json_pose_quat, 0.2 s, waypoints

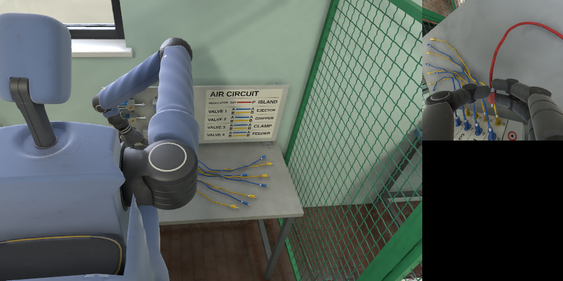R 717 -112 141, -5 -45 -89, 27 85 -44, 3, tips 0 -15 158, 15 7 161, -15 15 161. Base. Camera -428 -253 1289, 73 -11 -68, -11 -99 5
{"arm": {"position": [0.717, -0.112, 0.141], "rotation": [0.007, 0.139, 0.963, -0.231], "gripper": 0.003, "thumb": [0.000, -0.015, 0.158], "index": [0.015, 0.007, 0.161], "middle": [-0.015, 0.015, 0.161]}, "base": [0.000, 0.000, 0.000]}

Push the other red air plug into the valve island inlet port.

{"arm": {"position": [0.745, -0.110, 0.144], "rotation": [0.022, 0.069, 0.961, -0.265], "gripper": 0.000, "thumb": [0.000, -0.003, 0.152], "index": [0.015, -0.004, 0.155], "middle": [-0.015, 0.003, 0.155]}}
